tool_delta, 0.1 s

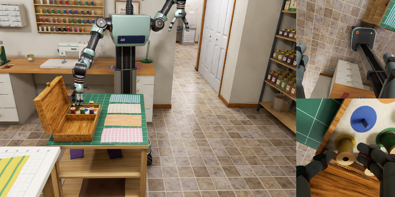R -450 653 1383, -17 97 -14, 64 0 -77, 41, tips 0 -30 146, 12 29 147, -12 29 147. L 243 211 1856, 0 100 0, -95 0 -30, 126, tips 0 75 145, 12 -74 147, -12 -74 147. Base. Camera 1582, 1 40 92, 100 -3 0

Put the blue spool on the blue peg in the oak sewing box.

R499500496500500500504t500497500i500503500m500503500 L500500500
